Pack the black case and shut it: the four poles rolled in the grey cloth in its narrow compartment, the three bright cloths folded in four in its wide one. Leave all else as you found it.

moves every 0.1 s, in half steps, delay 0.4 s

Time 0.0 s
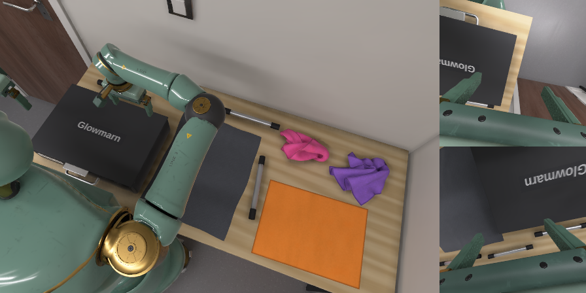C566 R430706376500600499407500536110e491646336 L337700378500600500406500535110e282624337

hold
B500497500
B500487500
B500475500
B500465500
B500456500
B500448500
B500444500
L503498497 B500443500
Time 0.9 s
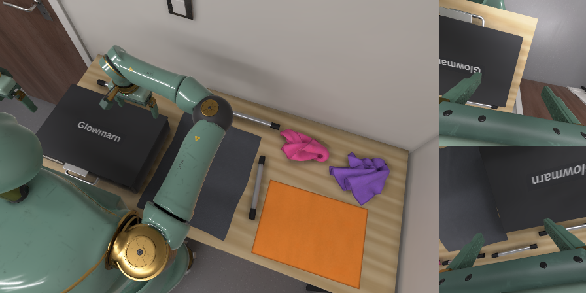C566 R437706373500600499407501536110e496646334 L344701375500600500406500535110e287624335

B500445499
B500449499
R497498499 B500456500
B500466500
L496500501 B500477500
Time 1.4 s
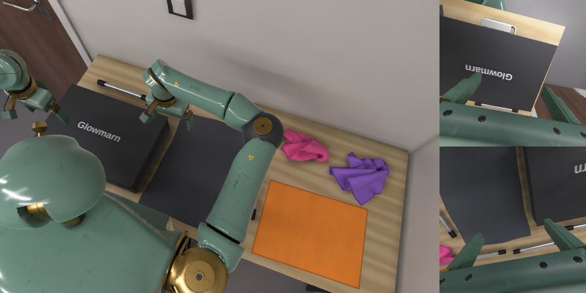C566 R465707363500600499407500536110e522646324 L372700365500600500406500535110e314624325

B500489500
hold
hold
hold
hold
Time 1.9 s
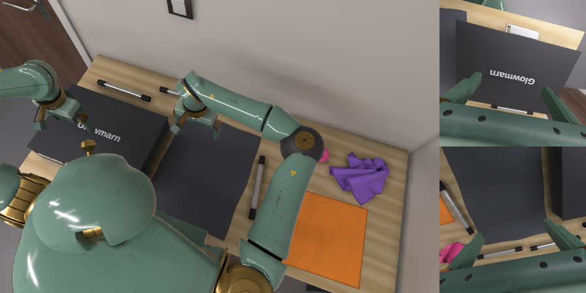C566 R483706356500600499407500536110e543646316 L390700358499600500406499535110e335623318

hold
hold
hold
L499498503
L494496515503502497500
